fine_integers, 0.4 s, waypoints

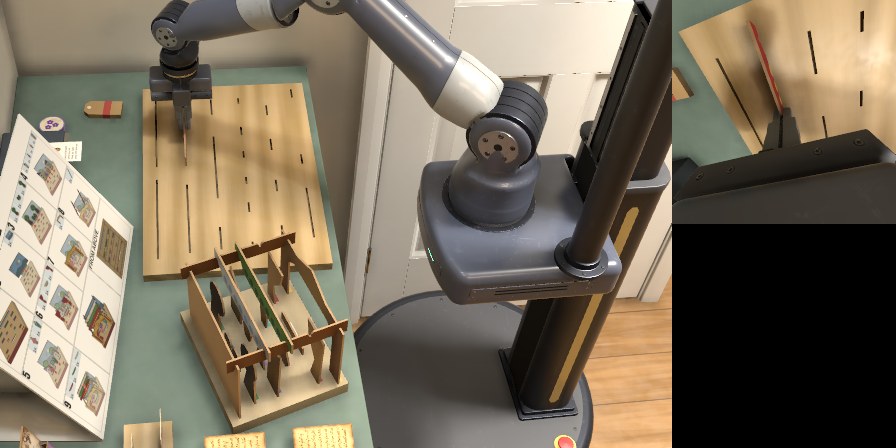R 581 -288 37, 0 0 -100, -100 1 0, 2. Base. Camera 561 1105 1283, -14 -66 -74, -99 14 6
58088,-28768,3704,-22103,22320,57,186,0,0,0

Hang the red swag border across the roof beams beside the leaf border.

57912,-27812,6690,-22094,22332,67,14,-21,18,-2
